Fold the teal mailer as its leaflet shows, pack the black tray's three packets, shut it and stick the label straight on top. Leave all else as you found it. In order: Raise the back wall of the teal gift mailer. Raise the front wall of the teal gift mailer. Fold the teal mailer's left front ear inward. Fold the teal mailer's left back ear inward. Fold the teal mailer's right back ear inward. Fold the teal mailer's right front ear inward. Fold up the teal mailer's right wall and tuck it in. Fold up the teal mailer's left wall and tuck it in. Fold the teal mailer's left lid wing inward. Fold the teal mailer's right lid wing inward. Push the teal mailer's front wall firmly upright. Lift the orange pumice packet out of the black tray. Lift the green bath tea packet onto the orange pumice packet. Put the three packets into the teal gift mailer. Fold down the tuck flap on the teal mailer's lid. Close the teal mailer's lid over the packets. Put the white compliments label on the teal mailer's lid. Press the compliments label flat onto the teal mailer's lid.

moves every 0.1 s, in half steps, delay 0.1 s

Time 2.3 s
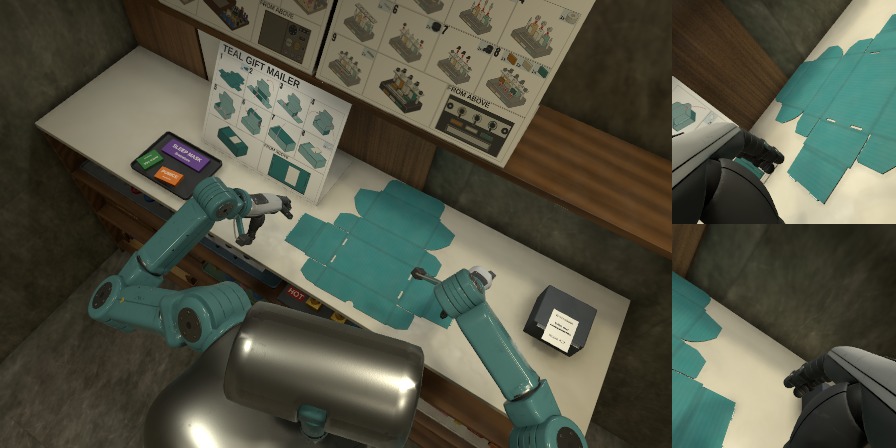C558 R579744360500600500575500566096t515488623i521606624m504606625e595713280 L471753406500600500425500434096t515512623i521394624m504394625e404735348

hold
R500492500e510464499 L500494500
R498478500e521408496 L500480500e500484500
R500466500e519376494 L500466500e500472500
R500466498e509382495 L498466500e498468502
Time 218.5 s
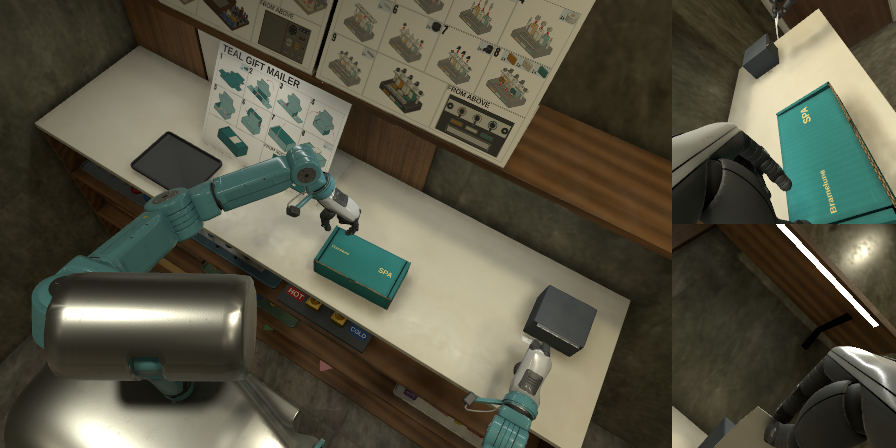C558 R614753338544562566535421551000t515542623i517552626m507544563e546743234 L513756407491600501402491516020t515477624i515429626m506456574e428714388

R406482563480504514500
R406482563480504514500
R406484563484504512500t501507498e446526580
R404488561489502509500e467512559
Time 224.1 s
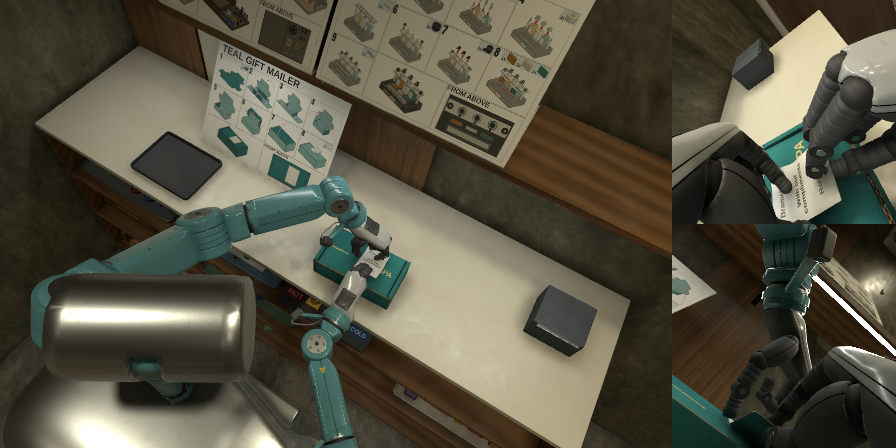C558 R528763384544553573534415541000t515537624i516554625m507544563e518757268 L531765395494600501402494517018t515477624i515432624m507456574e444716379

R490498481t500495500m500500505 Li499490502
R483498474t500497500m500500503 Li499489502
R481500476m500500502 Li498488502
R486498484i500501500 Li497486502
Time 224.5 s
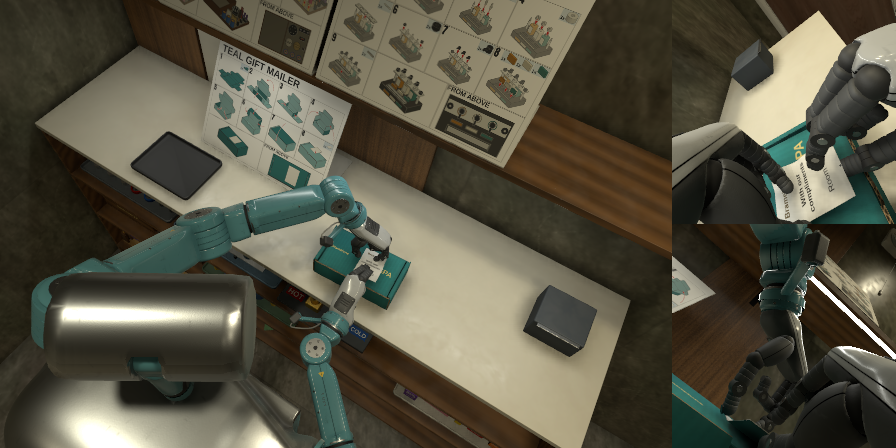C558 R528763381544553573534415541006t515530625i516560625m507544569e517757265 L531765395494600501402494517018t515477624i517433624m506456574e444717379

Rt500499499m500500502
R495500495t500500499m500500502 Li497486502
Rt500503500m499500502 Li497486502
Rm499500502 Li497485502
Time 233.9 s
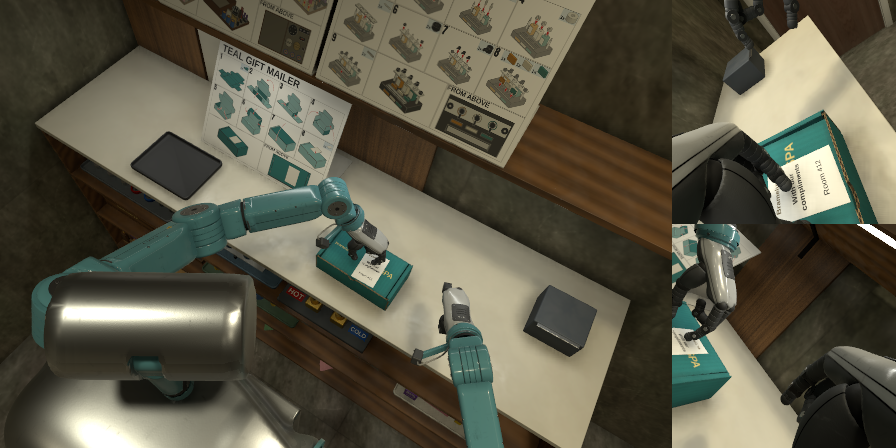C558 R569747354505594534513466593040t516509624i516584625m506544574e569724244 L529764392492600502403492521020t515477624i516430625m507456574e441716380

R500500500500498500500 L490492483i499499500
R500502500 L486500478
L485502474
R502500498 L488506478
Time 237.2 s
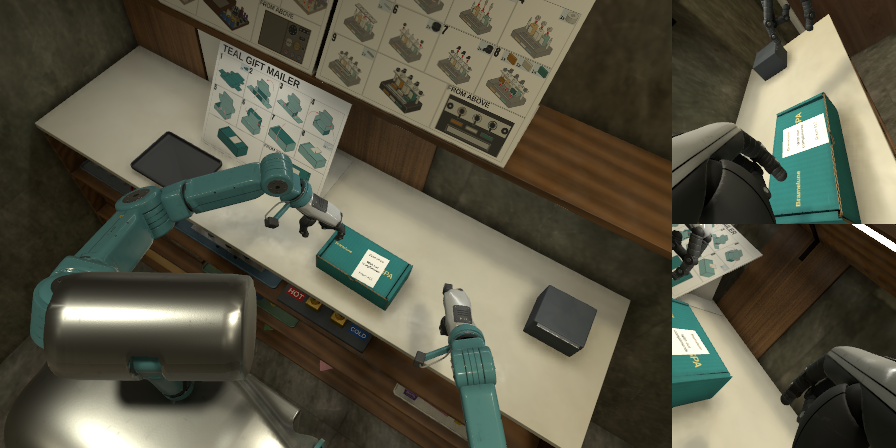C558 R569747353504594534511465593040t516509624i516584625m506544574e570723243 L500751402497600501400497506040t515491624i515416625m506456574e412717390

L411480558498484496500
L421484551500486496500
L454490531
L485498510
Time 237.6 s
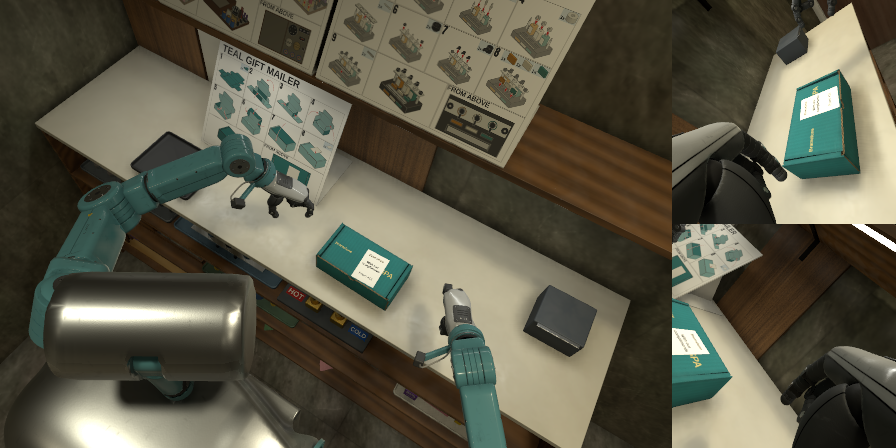C558 R569747353504594534511466593040t516509624i516584625m506544574e570723243 L483747413500600500400500495040t515491624i515416625m506456574e395715390

hold
hold
L500500500
hold
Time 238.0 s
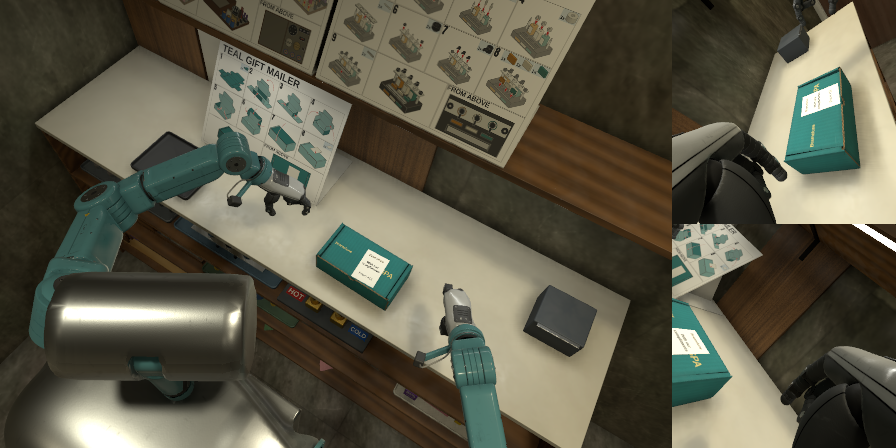C558 R569747353504594534511466593040t516509624i516584625m506544574e570723243 L483747413500600500400500495040t515491624i515416625m506456574e393714390

hold
hold
hold
hold
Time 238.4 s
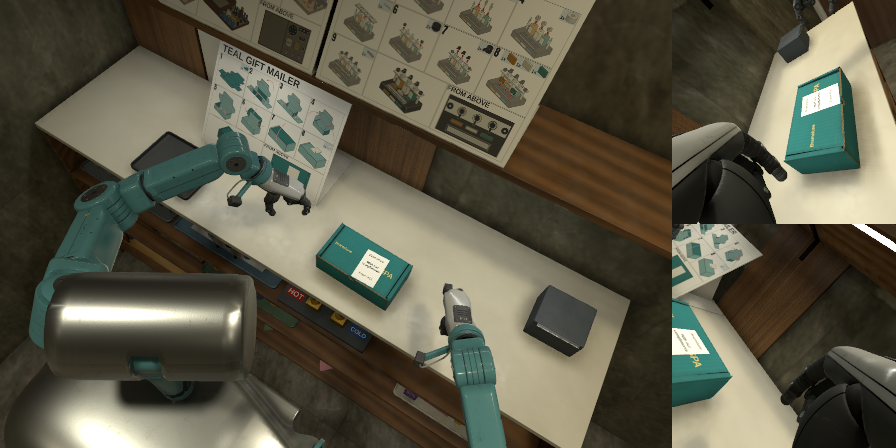C558 R569747353504594534511466593040t516509624i516584625m506544574e570723243 L483747413500600500400500495040t515491624i515416625m506456574e394714390

hold
hold
hold
hold
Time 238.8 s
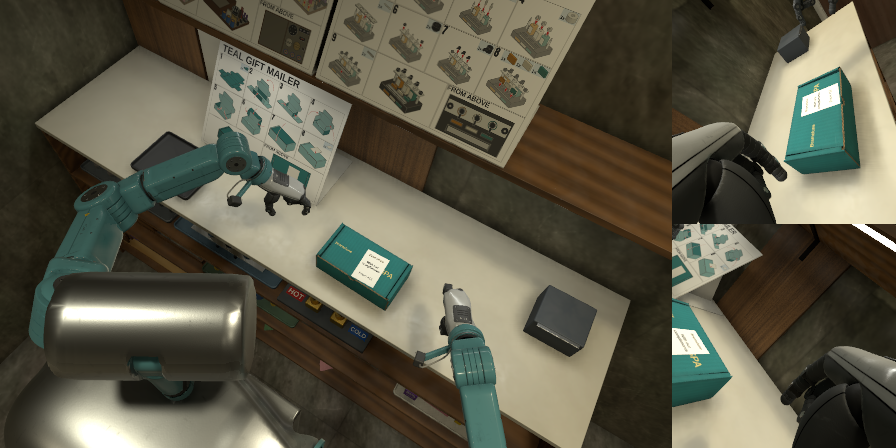C558 R569747353504594534511466593040t516509624i516584625m506544574e570723243 L483747413500600500400500495040t515491624i515416625m506456574e394714390

done
